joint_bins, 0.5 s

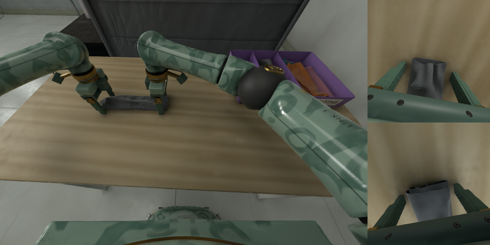R joints 98 -8 -81 59 114 -113 14, 570 87 14, -1 2 -100, -100 2 1, 96. L joints 98 55 -84 95 119 -108 -16, 569 316 14, 0 0 -100, 100 -2 0, 88. Torso joints 165. Base. Head 0 57. Camera 220 0 401, 54 0 -84, 0 -100 0

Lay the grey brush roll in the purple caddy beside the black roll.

128 128 128 128 127 129 129 190 128 128 128 128 128 128 128 190 128 128 128 128 128 128
